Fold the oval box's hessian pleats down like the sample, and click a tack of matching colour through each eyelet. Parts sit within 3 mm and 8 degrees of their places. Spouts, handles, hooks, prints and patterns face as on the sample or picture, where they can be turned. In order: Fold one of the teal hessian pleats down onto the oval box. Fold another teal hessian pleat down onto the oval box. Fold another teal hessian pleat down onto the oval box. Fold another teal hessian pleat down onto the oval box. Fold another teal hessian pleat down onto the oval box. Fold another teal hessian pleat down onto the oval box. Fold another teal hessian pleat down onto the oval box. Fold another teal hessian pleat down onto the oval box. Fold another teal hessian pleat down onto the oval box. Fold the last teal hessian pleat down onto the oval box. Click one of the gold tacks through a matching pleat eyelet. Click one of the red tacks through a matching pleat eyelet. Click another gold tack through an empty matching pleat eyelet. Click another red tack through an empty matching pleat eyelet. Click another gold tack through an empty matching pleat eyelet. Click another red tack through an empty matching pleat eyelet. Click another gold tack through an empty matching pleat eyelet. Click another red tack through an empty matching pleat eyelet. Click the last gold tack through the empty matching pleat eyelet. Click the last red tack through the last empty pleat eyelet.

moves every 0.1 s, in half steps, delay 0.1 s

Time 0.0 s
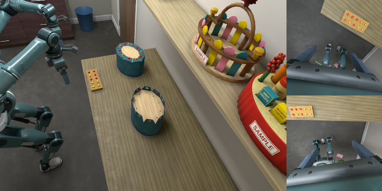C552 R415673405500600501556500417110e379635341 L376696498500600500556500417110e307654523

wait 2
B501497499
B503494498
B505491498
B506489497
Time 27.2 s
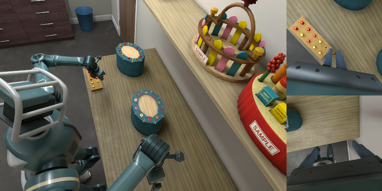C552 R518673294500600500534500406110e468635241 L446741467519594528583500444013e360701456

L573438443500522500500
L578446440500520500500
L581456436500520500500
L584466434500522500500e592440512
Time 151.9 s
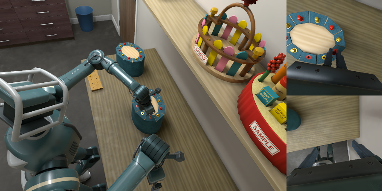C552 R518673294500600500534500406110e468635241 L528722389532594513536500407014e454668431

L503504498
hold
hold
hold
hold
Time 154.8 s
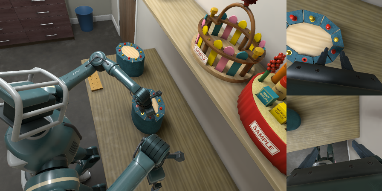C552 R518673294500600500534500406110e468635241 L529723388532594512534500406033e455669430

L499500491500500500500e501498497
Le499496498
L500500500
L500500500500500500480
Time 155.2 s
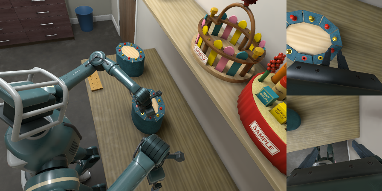C552 R518673294500600500534500406110e468635241 L529723386532594512534500406021e455668429

hold
L500500500
hold
hold
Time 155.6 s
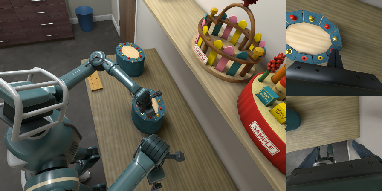C552 R518673294500600500534500406110e468635241 L529723386532594512534500406000e455668429

hold
L504514507
L506528513
L504526510
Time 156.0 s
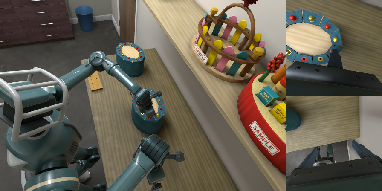C552 R518673294500600500534500406110e468635241 L530725387532594512534500406000e455668429

L501516502
L500506500
L500504500
L500506500
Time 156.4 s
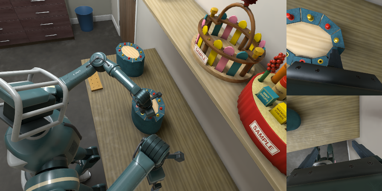C552 R518673294500600500534500406110e468635241 L530728388532594512534500406000e456670430

L500508500
hold
hold
L503532501
L504552502
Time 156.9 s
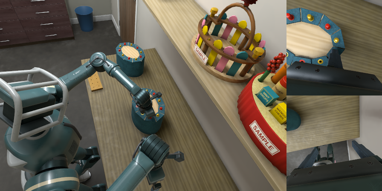C552 R518673294500600500534500406110e468635241 L530728388533594512534500406000e456670430

L504556502
L504552502
L503524501
L500492500
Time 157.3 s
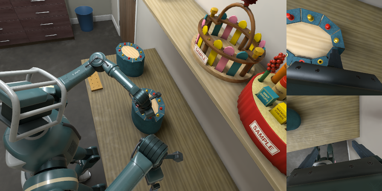C552 R517673293501600501534500406110e468635241 L530728388534593512534500406000e456671430

L500474500
L500464500
L499476498
hold
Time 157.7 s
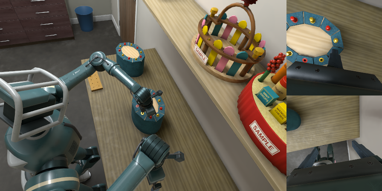C552 R518673294500600500534500406110e468635241 L530723388532594512534500406000e455669430

hold
hold
hold
L497508499
L494514499500500500534
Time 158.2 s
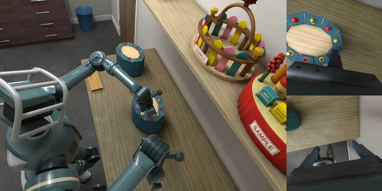C552 R518673294500600500534500406110e468635241 L530723388532594512534500406000e455669430

L494512499
hold
hold
hold
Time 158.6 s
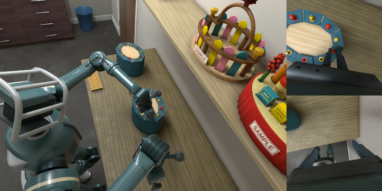C552 R518673294500600500534500406110e468635241 L529725388532594512534500406021e455669430

hold
L500502500
L500516500
L500530500
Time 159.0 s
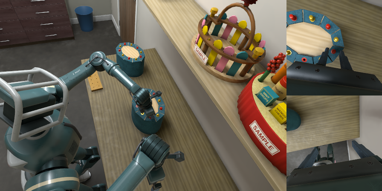C552 R518673294500600500534500406110e468635241 L529725388532594512534500406034e455669430

L500526500
L500516500
L500508500
hold
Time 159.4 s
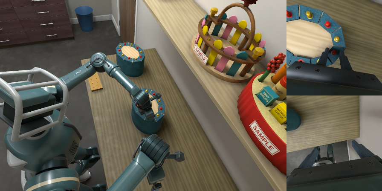C552 R518673294500600500534500406110e468635241 L529730388532594512534500406034e456671431

hold
L500500500500500500466
hold
hold
hold
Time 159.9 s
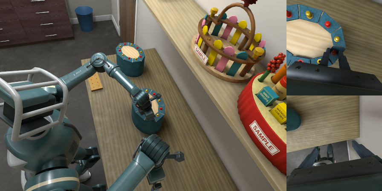C552 R518673294500600500534500406110e468635241 L529730388532594512534500406023e456672431

hold
hold
L500496500
L500492500
L500490500
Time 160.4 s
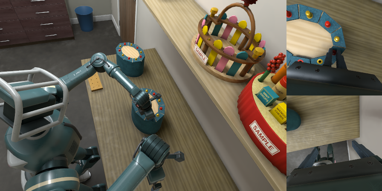C552 R518673294500600500534500406110e468635241 L529730388532594512534500406014e456672431

hold
hold
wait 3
L499500498
L499504498500500500513
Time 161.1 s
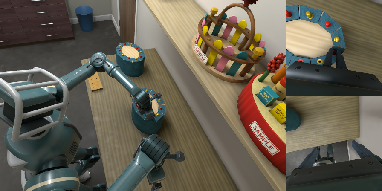C552 R518673294500600500534500406110e468635241 L529730388532594512534500406014e456671431

L500504500
hold
hold
L498498501
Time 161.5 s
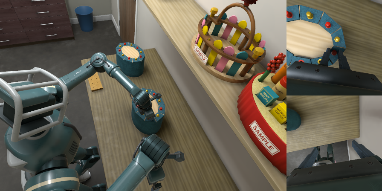C552 R518673294500600500534500406110e468635241 L530730388532594511534500406027e456672431

L497474502500494500500
L493450507500490500500
L468450532500488500500
L441464560500486500500e443470552
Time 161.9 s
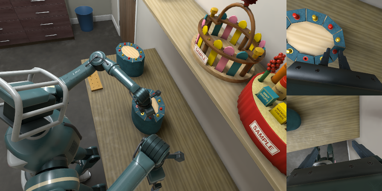C552 R518673294500600500534500406110e468635241 L528723389532594513538500408027e455669431

L425482577500486500500
L419494578500486500500
L417502579501486502500
L419502578499486503500
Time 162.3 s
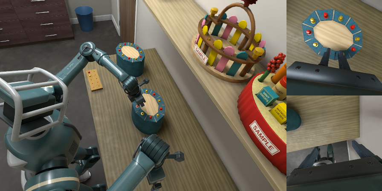C552 R518673294500600501534500406110e468635241 L512720405531594516548500412027e441665443

L420500580499486503500
L420500580501488502500
L420500580500488500500
L419502578500486500500e400522536
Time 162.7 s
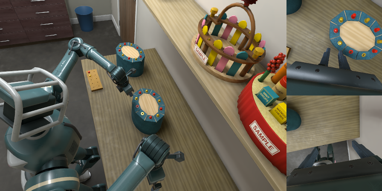C552 R518673294500600501534500406110e468635241 L495720422529594519556500417027e422669456

L419504578501486502500
L419504578501486502500
L420506580501486502500
L420508580500486500500
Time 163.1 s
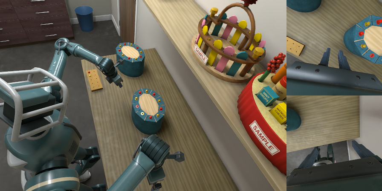C552 R518673294500600501534500406110e468635241 L477721439527594522564500423027e400676462

L420510577500486500500
L420514577501486502500
L421518579501488502500
L420522577501488502500
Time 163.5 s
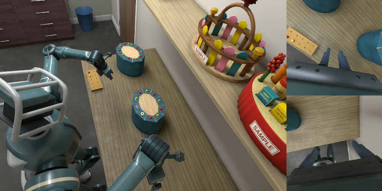C552 R518673294500600501534500406110e468635241 L460723456524594524572500430027e379688463

L420524577501486502500
L420528577501486502500e431558467
L422534576500486500500e438556463
L426540574500486500500e446548462
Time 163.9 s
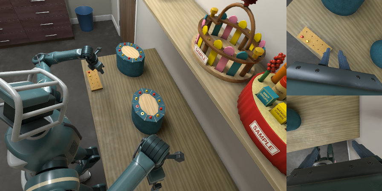C552 R518673294500600501534500406110e468635241 L443729472521594526578500437027e362701457

L428546570501486502500e451540462
L430554566501486502500e456532463
L434564564501486502500e462530465
L439572558502486499500
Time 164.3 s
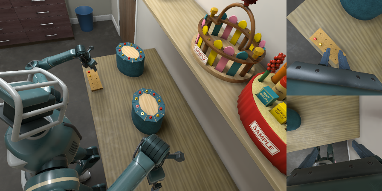C552 R518673294500600500534500406110e468635241 L427740487518594528584500446027e351710448

L452572544502486499500
L463564532501488502500
L478552521501488502500e492506491
L485540514500488500500e499512494
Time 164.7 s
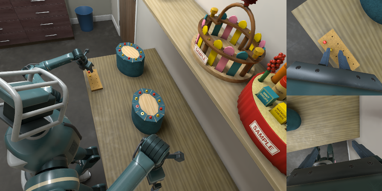C552 R518673294500600500534500406110e468635241 L418755496515594530589500454027e345713443

L493522507500492500500
hold
hold
hold
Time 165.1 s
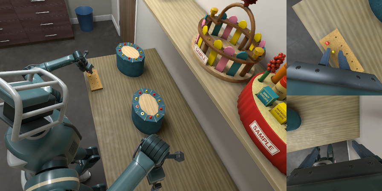C552 R518673294500600500534500406110e468635241 L417759498514594531591500458027e345715442

hold
L501520497
L501540497
L499538498
L500524500
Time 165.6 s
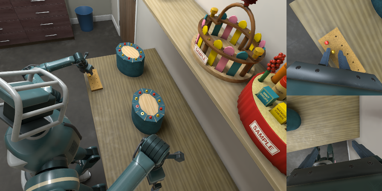C552 R518673294500600500534500406110e468635241 L417763497514594531591500458027e345715442

hold
hold
L500500500
L500500500500500500474
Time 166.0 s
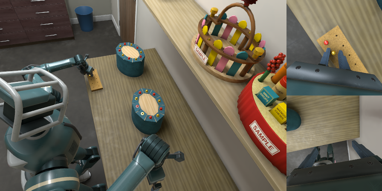C552 R518673294500600500534500406110e468635241 L417766497514594531591500458027e345714442

hold
hold
hold
hold
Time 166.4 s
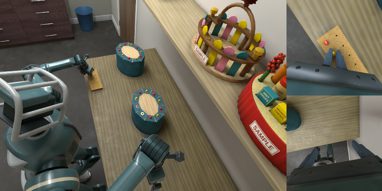C552 R518673294500600500534500406110e468635241 L417766497514594531591500458013e345714442

hold
L500488500e501508497
L500466500e499504498
L507442493500502500500e502498503
L519428481500508500500e505492509
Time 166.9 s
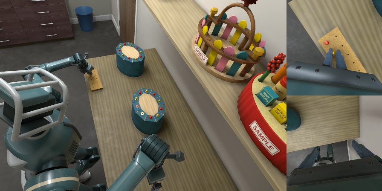C552 R518673294500600500534500406110e468635241 L417761497514594531591500458013e345715442

L535420469500514500500e512488516
L547418455500516500500e522484524
L557422444500516500500e530480531
L565430437499514498500e535474535
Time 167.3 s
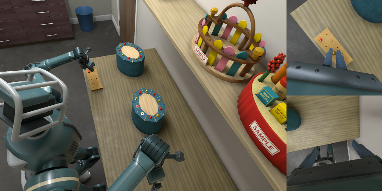C552 R518673294500600500534500406110e468635241 L425744489517594530586500449013e347713445

L569440432497514499500e543468539
L573448427498516501500e551462541
L575456423500516500500e557456540
L577464422500516500500
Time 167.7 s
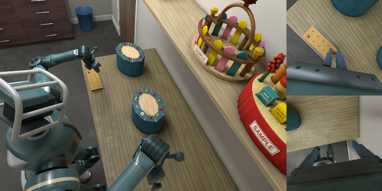C552 R518673294500600500534500406110e468635241 L440731474520594528580501440013e356706453

L579470421499516498500
L579474421499516498500
L579476419497516499500
L579480419498514501500
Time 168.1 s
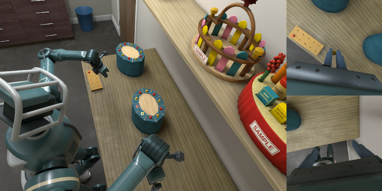C552 R518673294500600500534500406110e468635241 L456725457523594525573501431013e371694461

L579484419499514498500
L579488419499516498500e594436501
L581490418499516498500
L581490418500516500500
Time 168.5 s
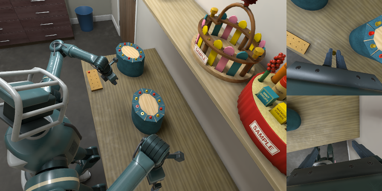C552 R518673294500600500534500406110e468635241 L473722439526594522565500424013e391680463

L581494418500516500500
L579496419499516498500
L579496419499516498500e596464462
L581498418499516498500e595468456
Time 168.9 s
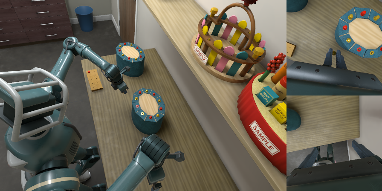C552 R518673294500600500534500406110e468635241 L490720421528594519555500417013e414670459

L581500418499516498500e594478450
L581500418499516498500e590488445
L573502425499516498500e579492445
L565504434501516497500
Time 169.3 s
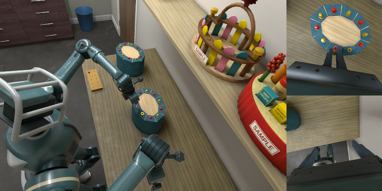C552 R518673294500600500534500406110e468635241 L508720404530594515545500411013e434665448

L550508451502514499500
L533516466500514500500
L519518481499512498500
hold
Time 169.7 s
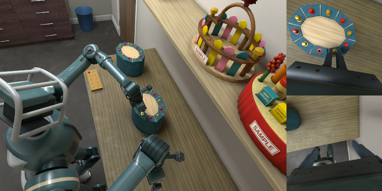C552 R518673294500600500534500406110e468635241 L517723394531594512535500406013e446665439

L500502500500502500500
hold
L500500500
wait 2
L499506498
L498514497
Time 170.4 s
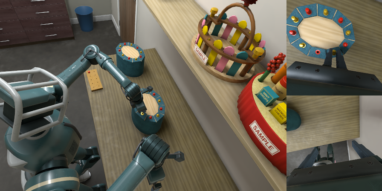C552 R518673294500600500534500406110e468635241 L518723393532594512534500406013e446666439

L498520497
L500524500
L500524500
L500522500
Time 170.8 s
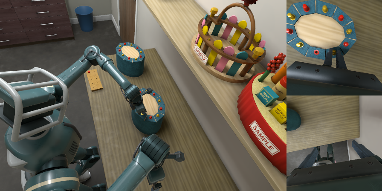C552 R518673294500600500534500406110e468635241 L518727393532594512534500406013e447668439

L500514500
hold
hold
L498504501
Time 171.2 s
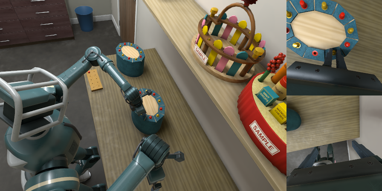C552 R518673294500600500534500406110e468635241 L518730393532594512534500406013e447669439

L498506501500500500510
hold
hold
hold
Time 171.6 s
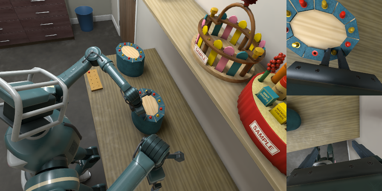C552 R518673294500600500534500406110e468635241 L517731393532594512534500406023e447669439

L502500499
L502506499
L500506500500500500504
L495472496
L491442494
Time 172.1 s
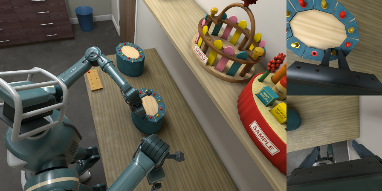C552 R518673294500600500534500406110e468635241 L518731393533594512534500406025e448670439

L494448494
hold
hold
L501502502500500500493
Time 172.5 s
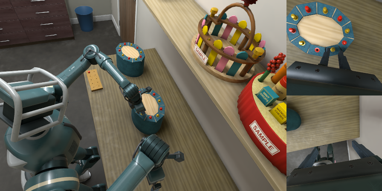C552 R518673294500600500534500406110e468635241 L516723392533594512534500406027e446666439

hold
L501500502
hold
hold
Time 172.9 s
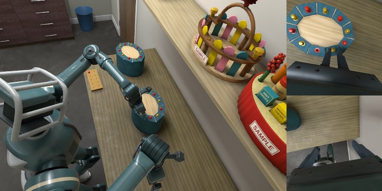C552 R518673294500600500534500406110e468635241 L517723392533594512534500406020e446666439

L500500500500500500480
hold
hold
hold
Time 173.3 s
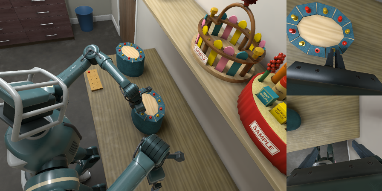C552 R518673294500600500534500406110e468635241 L517723392533594512534500406002e446666439

hold
hold
L507516503
L510530505
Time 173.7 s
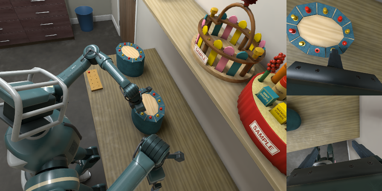C552 R518673294500600500534500406110e468635241 L517723392533594512534500406000e446666439

L508528505
L503514501
L501506502
hold
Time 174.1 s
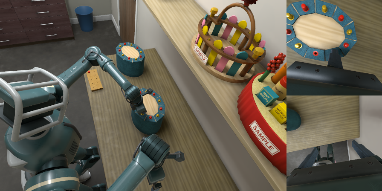C552 R518673294500600500534500406110e468635241 L518728393532594512534500406000e447669439

L501506502
L501508502
L501510502
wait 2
L504534502
L507554503e510516496
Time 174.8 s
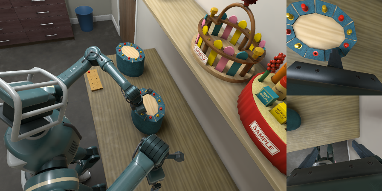C552 R518673294500600500534500406110e468635241 L518728393533594512534500406000e447669439

L507558503
L505552504
L504524502
L501494502
